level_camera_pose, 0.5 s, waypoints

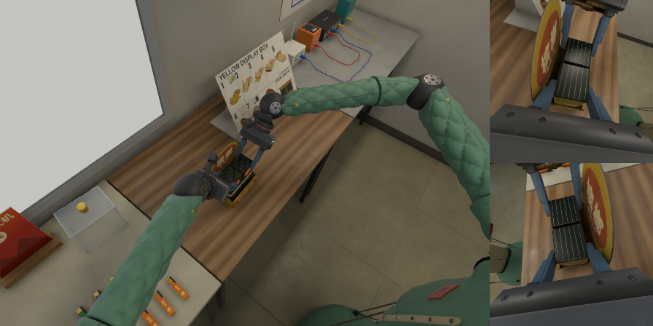R 49 785 572, -39 75 -54, -81 -1 58, 55. L -12 786 489, 43 68 59, 81 -1 -58, 55. Base. Camera 899, 5 81 58, 100 -6 0
R512696393461575446419499558055 L497696372543568559581499442055 B500500500

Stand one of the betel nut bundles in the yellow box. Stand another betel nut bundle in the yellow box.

R512703394461575446419499558046 L497703372543568559581499442045
